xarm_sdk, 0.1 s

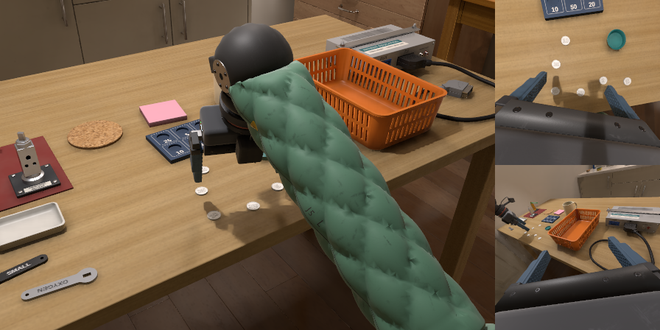R 560 -441 191, 84 44 -31, 47 -88 2, 110. L 770 78 61, 34 -19 -92, -49 -87 0, 110. Camera 328 457 457, 62 -55 -56, -66 -75 1
right.set_servo_cartesian([559.5, -440.7, 190.7, 175.8, -72.0, 31.8])
right.set_gripper_position(850)
left.set_servo_cartesian([770.0, 78.1, 61.1, -179.8, -22.8, -29.2])
left.set_gripper_position(850)

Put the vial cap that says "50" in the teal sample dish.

right.set_servo_cartesian([559.4, -441.0, 190.6, 175.5, -72.0, 32.0])
left.set_servo_cartesian([768.3, 68.6, 61.7, -179.8, -22.7, -30.2])
left.set_gripper_position(688)
